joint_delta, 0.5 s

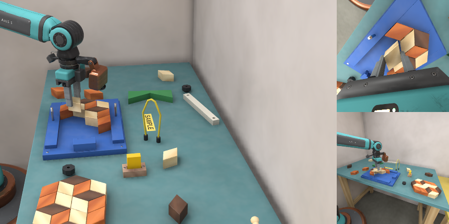R joints 43 -12 114 0 78 2, 404 -314 100, 0 0 -100, 71 71 0, 40. Base. Camera 111 -1746 757, 37 82 -44, 91 -41 0

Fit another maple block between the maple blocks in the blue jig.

R510507495499500496489 B500500500
